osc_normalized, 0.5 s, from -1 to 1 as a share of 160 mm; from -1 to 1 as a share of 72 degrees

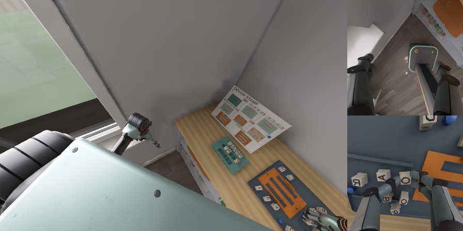R 304 -660 41, 0 0 -100, 47 88 0, 17, tips 0 -16 145, 12 18 146, -12 18 146. L 322 289 154, 0 0 -100, 0 -100 0, 126, tips 0 75 145, 12 -74 147, -12 -74 147. Base. Camera 119 27 844, 54 23 -81, 39 -92 0

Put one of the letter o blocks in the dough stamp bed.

[0.203, 0.377, 0.315, 0.002, 0.003, 0.125, 0.97, 0.000, -0.013, 0.011, 0.000, 0.010, 0.004, 0.000, 0.008, 0.003, -0.003, -0.001, 0.002, 0.000, 0.000, 0.000, -1.00, 0.000, 0.000, 0.000, 0.000, 0.000, 0.000, 0.000, 0.000, 0.000, 0.000, 0.000, 0.000]
